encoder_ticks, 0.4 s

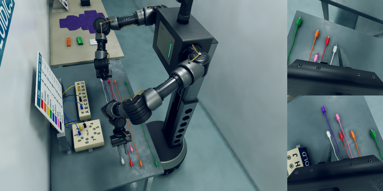R joints 83 9 -131 88 -76 -6 91, 457 -263 89, -7 -48 -88, -99 14 1, 23. L joints 81 26 -128 90 -77 -17 75, 466 381 89, -4 48 -88, 100 8 0, 23. Torso joints 921. Base. Camera 596 909 1155, -26 -63 -73, -95 30 8
2990,2147,553,3054,1179,1980,3084,23,2975,2346,596,3077,1176,1854,2900,23,921,0,0,2048

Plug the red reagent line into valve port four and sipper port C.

2910,2092,469,3026,1145,1911,3100,23,2897,2296,524,3051,1147,1760,2943,23,922,0,0,2048
